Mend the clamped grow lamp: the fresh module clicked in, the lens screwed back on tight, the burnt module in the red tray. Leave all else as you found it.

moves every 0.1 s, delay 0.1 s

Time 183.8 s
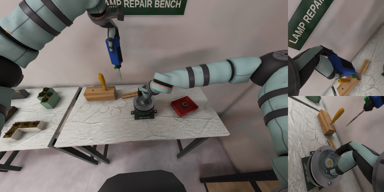C548 R498600335500600500440500580050t513507605i517569606m503569605e582534304 L467542358498600498493498400036t505488604i519441605m504437605e413530294 E496540

hold
hold
hold
R500497499
R500496499
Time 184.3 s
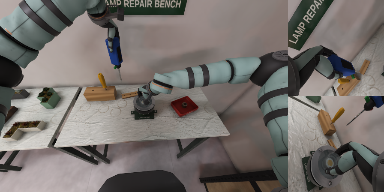C548 R498601335500600500440500580050t513507605i517569606m503569605e582534304 L467542358498600498493498400036t504487604i519441605m504437605e413530294 E496540

R500495499
R500495498
hold
R500498499500499500500
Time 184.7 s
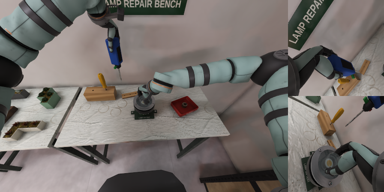C548 R498600335500600500440500580050t513507605i517569606m503569605e583533304 L467542358498600498493498400036t504487604i519441605m504437605e413530294 E496540

Rt499506500
R500498499500499500500
hold
hold
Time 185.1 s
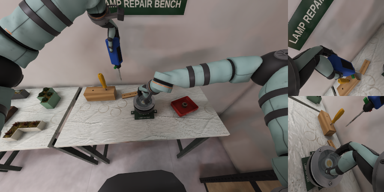C548 R498600335500600500439500579050t513507605i517569606m503569605e583533303 L467542358498600498493498400036t504487604i519441605m504437605e413530294 E496540

hold
R501498498500500501500
hold
R500499499500500501500
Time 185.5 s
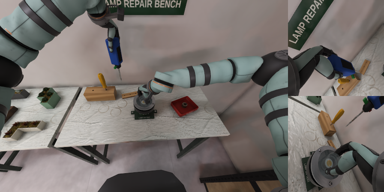C548 R498599335499600500439499579050t512506605i517569606m503569605e583533303 L467542358498600498493498400036t504487604i519441605m504437605e413530294 E496540

hold
R500499498
R500499498
hold
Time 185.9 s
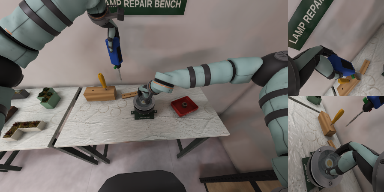C548 R498600335498600500439499579050t512506605i517569606m503569605e583534303 L467542358498600498493498400036t504487604i519441605m504437605e413530294 E496540

R500499499
R500500499
R500500498
R500499498
Rt501506500i500497499m500498500
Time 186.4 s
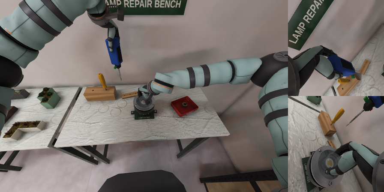C548 R498601335498600500439499579050t512506605i517568606m503569605e583534303 L467542358498600498493498400036t504487604i519441605m504437605e413530294 E496540

hold
hold
hold
hold
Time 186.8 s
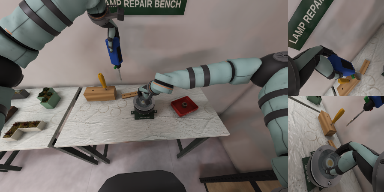C548 R498601335498600500439499579050t513507605i517569605m503569605e583534303 L467542358498600498493498400036t504487604i519441605m504437605e413530294 E496540

hold
Rt500512499i500493500m500495499
Rt501521498i500488499m500493499
R500497499t502527495i500484497m500490498
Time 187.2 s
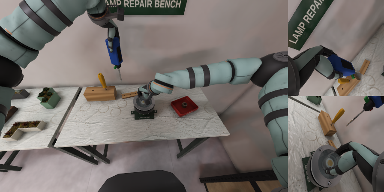C548 R498601335498600500439499579049t513507605i518568605m503569605e583534303 L467542358498600498493498400036t504487604i519441605m504437605e413530294 E496540

R500496499
R500495498t501526495i499483497m501490498
R500494498
R500494499
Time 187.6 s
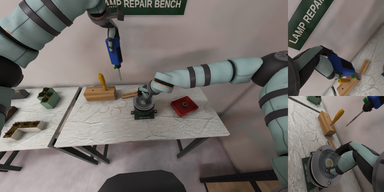C548 R498599335498600500439499579047t513508605i518568605m503569605e583533303 L467542358498600498493498400036t504487604i519441605m504437605e413530294 E496540

R500495499
hold
hold
hold
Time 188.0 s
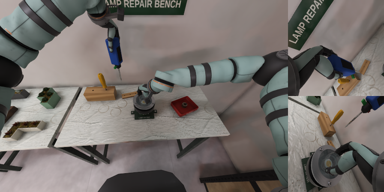C548 R498599335498600500439499579047t513509605i518568605m503569605e583533303 L467542358498600498493498400036t504487604i519441605m504437605e413530294 E496540

R500498498500500499500t500522496i500486498m500491498
R500498498501499498500t500520497i500487498m500492498
R500499498502499498500t500518498i500489499
R500499498501499498500t500517498m501493499
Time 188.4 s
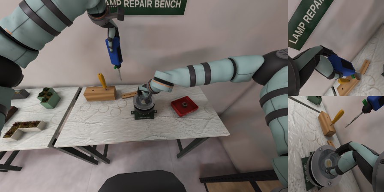C548 R498599335500600501438499579048t513508605i518568605m503569605e583532303 L467542358498600498493498400036t504487604i519441605m504437605e413530294 E496540

Rt500516498i499490499
Rt500516498i499491499m501494499
Rt500515499
hold
Rt501514499i499492499m500494499 Lt508467491i498521492m501512496
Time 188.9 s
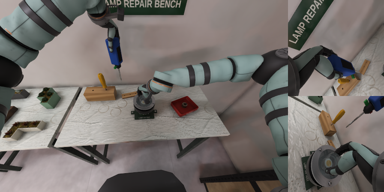C548 R498599335502600501438500578048t513508605i518568605m504569605e582532303 L467542358498600498493498400036t504487604i519441605m504437605e413530294 E496540

R500499498501500499500t501512499i499493499m500495499
hold
R500498498501500499500t500511499i500494499
Rt500510499
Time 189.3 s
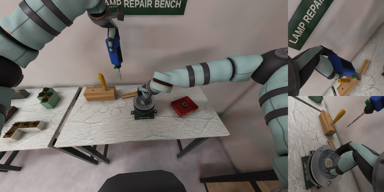C548 R498599335503600502438500578048t513507605i517568605m503569605e582532304 L467542358498600498493498400036t504487604i519442605m506437605e413530294 E496540

Rm500496499
Ri499495500
Rt500510500
hold
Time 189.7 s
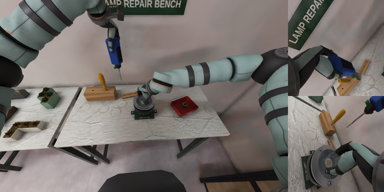C548 R498599335503600502438500578049t513507604i518568605m503569605e582532304 L467542358498600498493498400036t504487604i519442605m506437605e413530294 E496540

hold
Rt500509500i500495500
Rt500508500
Ri500496500m501497500
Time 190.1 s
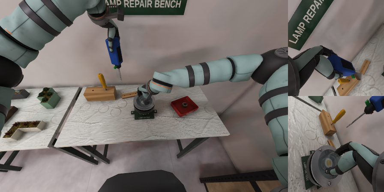C548 R498599335503600502438500578049t513507605i517568605m503569605e582532304 L467542358498600498493498400036t504487604i519442605m506437605e413530294 E496540

Rt500507500
Lt509467491m499511497
hold
Rm500497499
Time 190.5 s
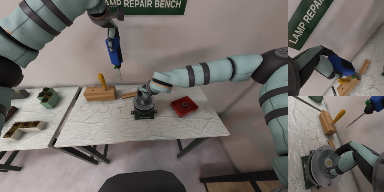C548 R498599335503600502438500578049t513507605i517568605m504569606e582532304 L467542358498600498493498400036t505488604i519441605m506437605e413530294 E496540

hold
R500499499
R500499499501499499500i500497500
R499499499
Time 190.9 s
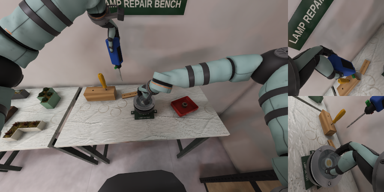C548 R498599335503600503438500578049t513507605i517568605m504569605e582532304 L467542358498600498493498400036t505488604i519441605m506437605e413530294 E496540

R499499499501500499500
hold
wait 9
R500499498
hold
